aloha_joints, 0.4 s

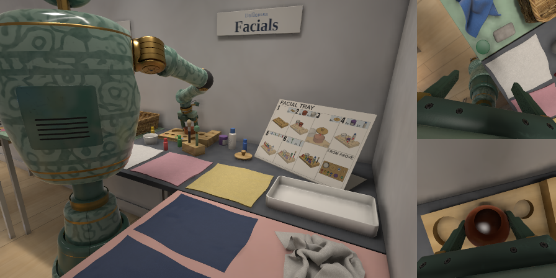R joints 66 54 -83 68 85 -73 87, 537 -477 43, 18 -20 -96, -71 -70 1, 78. L joints 96 25 -94 122 121 -104 130, 344 59 227, 0 0 -100, 0 -100 0, 110. Torso joints 374. Base. Camera -855 -193 448, 91 -26 -31, -27 -96 1
[1.674, 0.439, -1.646, 2.127, 2.115, -1.821, 2.262, 1.00, 1.152, 0.939, -1.446, 1.184, 1.483, -1.275, 1.518, 0.71, 0.374, 0.000, 0.000, 0.000]

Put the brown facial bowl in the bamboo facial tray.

[1.674, 0.439, -1.646, 2.127, 2.115, -1.821, 2.261, 1.00, 1.154, 0.938, -1.446, 1.181, 1.485, -1.278, 1.516, 0.86, 0.374, 0.000, 0.000, 0.000]
